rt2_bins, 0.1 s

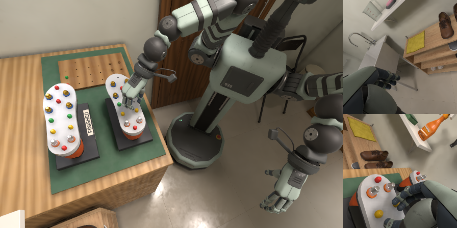R 445 -342 219, 0 -1 -100, 94 -34 0, 24, tips 12 21 104, 20 57 105, 5 57 105, -8 34 55. L 546 137 249, 0 0 -100, -100 0 0, 81, tips 13 10 103, 18 -89 104, 3 -89 105, -11 -90 102. Base. Camera 750 -158 737, -53 -8 -84, -38 91 15

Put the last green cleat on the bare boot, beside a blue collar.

0 125 112 130 128 128 126 179 128 128 128 128 128 128 128 128 128 128 128 128 128 128 128 128 128 128 0 128 128 128 128 128 128 128 128 128 128 128 128 128 128 128
